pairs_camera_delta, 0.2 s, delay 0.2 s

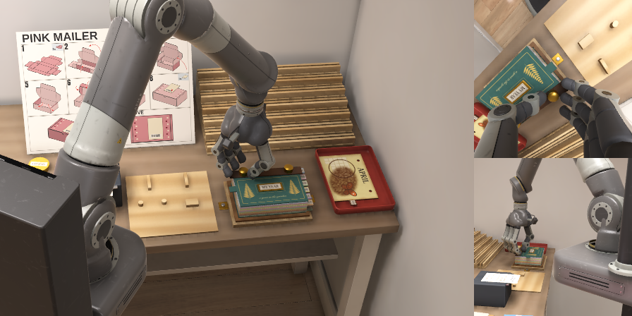R 17 20 1863, -6 73 68, -84 -41 37, 25, tips 0 -24 175, 30 24 178, 0 24 178, -30 25 178. Base. Camera 1363, 6 -73 -68

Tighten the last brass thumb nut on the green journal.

position x=-1 y=-1 z=-1 rotation rx=-0.5 ry=+9.1 rz=+8.4 grip=+2 thumb thumb_x=+0 thumb_y=-2 thumb_z=+1 index index_x=+0 index_y=+0 index_z=+1 middle middle_x=+0 middle_y=+0 middle_z=+0 ring ring_x=+0 ring_y=+0 ring_z=+0 | base forward=+0 left=+0 turn_left=+0.0
